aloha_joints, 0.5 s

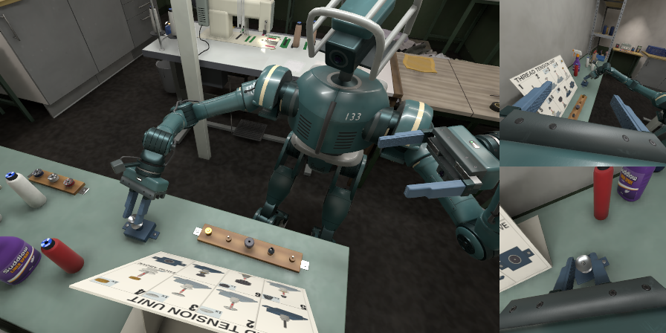R joints 56 57 -38 100 -128 76 30, 599 -356 921, 70 -1 -71, -2 -100 0, 29. L joints 66 43 -4 118 -80 81 1, 398 159 1200, 45 -87 -20, -89 -44 -7, 110. Torso joints 259. Base. Camera 776 64 1509, -60 -30 -74, -46 89 2
[1.158, 0.751, -0.071, 2.063, -1.388, 1.406, 0.026, 1.00, 0.985, 0.989, -0.662, 1.744, -2.238, 1.330, 0.529, 0.26, 0.259, 0.000, 0.000, 0.000]

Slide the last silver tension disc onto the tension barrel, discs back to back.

[1.158, 0.751, -0.071, 2.063, -1.388, 1.406, 0.026, 1.00, 0.943, 0.995, -0.670, 1.748, -2.258, 1.286, 0.541, 0.25, 0.259, 0.000, 0.000, 0.000]
